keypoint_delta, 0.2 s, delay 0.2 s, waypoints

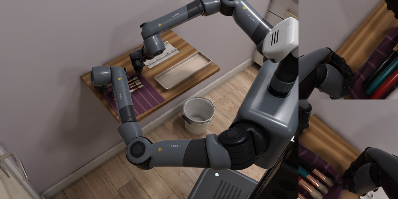R -64 998 985, 2 100 -3, -63 3 77, 0, tips 16 38 124, 24 50 125, 6 47 124, -14 43 56. L -221 1023 889, 0 100 -1, 38 -1 -92, 0, tips 19 -45 118, 25 -59 123, 6 -55 121, -13 -42 57. Base. Camera 1887, -1 78 63, 100 1 0

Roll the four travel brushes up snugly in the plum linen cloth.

R500500500503500497497501504t504529488i499484493m500489494r500500500 L501504496500501498500501498t501490497i499509498m500505499r500500500 B500500500
